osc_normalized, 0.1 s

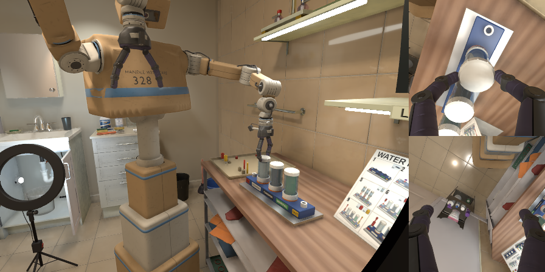R 293 -186 1301, 0 0 -100, 0 100 0, 126, tips 0 -74 146, 0 74 147. L 413 342 970, -1 0 -100, -4 100 0, 49, tips 0 33 146, 0 -33 146. Base. Camera 894 -524 1286, -69 69 -22, 71 70 -2

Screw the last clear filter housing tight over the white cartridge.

[0.000, 0.000, 0.000, 0.000, 0.000, 0.000, -1.00, 0.000, 0.000, 0.000, 0.000, 0.000, 0.000, 0.000, 0.000, 0.000, 0.002, 0.000, -0.304, 0.45, 0.000, 0.000, 0.000, 0.000, 0.000, 0.000, 0.000, 0.000, 0.000]
